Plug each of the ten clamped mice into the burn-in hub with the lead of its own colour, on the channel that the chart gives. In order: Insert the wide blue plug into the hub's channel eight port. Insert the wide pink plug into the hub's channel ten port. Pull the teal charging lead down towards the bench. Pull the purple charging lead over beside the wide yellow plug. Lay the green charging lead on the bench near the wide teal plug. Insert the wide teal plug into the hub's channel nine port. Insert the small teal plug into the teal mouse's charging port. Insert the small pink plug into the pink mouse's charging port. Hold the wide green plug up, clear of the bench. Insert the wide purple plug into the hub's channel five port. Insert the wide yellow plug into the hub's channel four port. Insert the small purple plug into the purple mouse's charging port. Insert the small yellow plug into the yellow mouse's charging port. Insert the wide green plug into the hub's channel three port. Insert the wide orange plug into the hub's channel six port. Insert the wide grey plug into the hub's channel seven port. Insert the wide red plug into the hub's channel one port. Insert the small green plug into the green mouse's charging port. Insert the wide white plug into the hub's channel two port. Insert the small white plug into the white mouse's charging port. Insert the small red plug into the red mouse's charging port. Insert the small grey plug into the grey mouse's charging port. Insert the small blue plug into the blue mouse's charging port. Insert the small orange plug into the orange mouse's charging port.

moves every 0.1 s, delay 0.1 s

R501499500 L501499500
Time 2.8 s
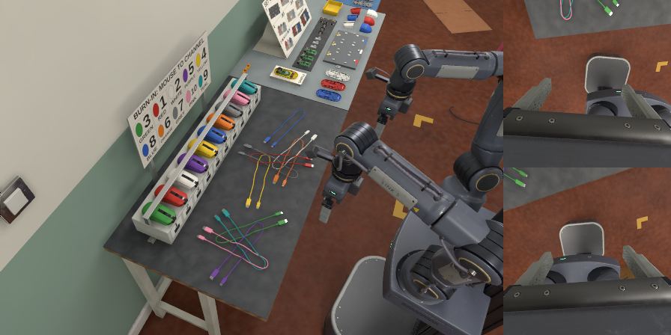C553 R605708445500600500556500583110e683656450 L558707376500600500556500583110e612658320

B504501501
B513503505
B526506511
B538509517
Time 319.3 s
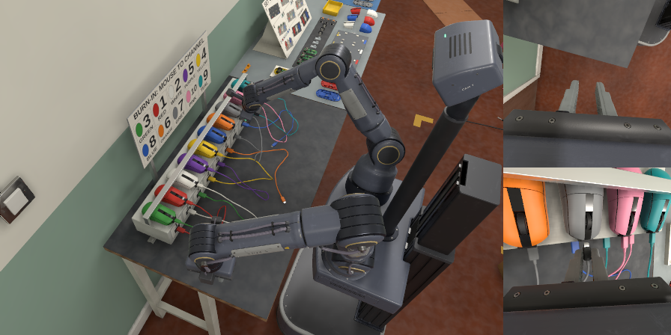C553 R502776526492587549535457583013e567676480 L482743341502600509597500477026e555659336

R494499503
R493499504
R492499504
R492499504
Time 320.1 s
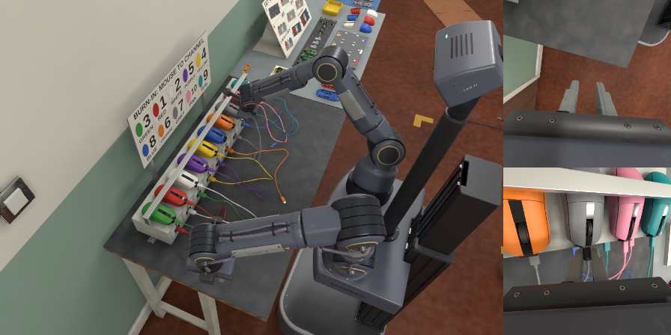C553 R500776527494587548535457583013e564679481 L482743341502600509597500477026e555659336

R499499501
R503499499
R504499499
hold
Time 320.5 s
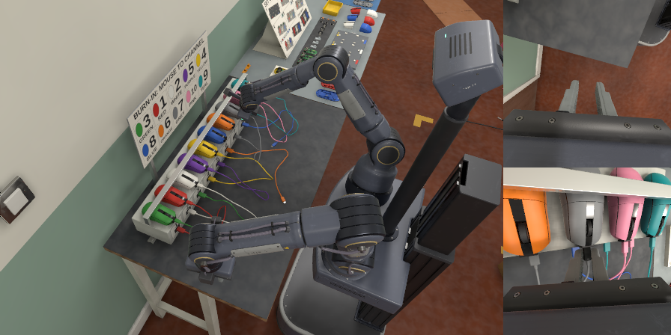C553 R500776527492587549535457583013e565678481 L482743341503600509597499477026e555659336

hold
R502499500500500500500
hold
hold
hold
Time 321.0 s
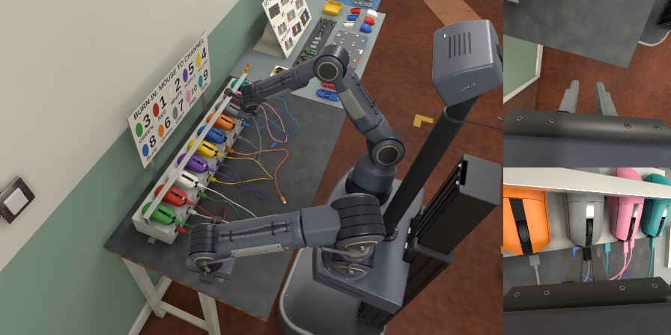C553 R500776527491587549535457583013e565677480 L482743341502600509597500477026e555659336

R502499500500500500511
hold
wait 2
R502498499
R504492495
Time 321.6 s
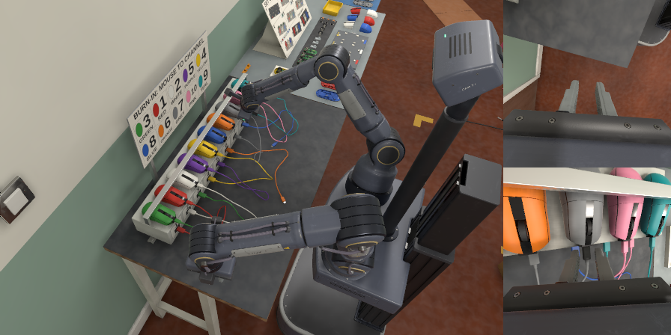C553 R501776527491587549535457583024e566677480 L482743341502600509597500477026e555659336

R508482489
R519475484498495500500
R532474482495487501500
R536482483490476501500
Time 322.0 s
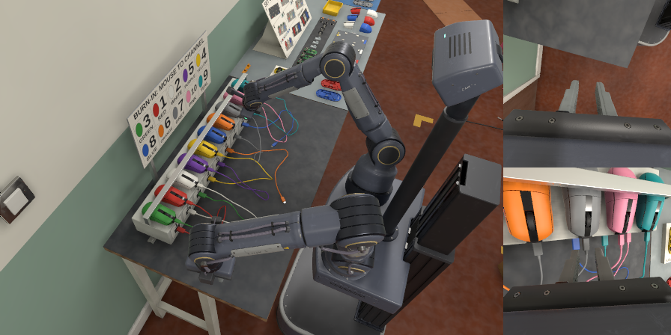C553 R504770523490587548533457584024e571672479 L482743341503600509597499477026e555659336

R534491485486466500500
R529498488485461498500
R527499488485461497500
R526500487485461496500
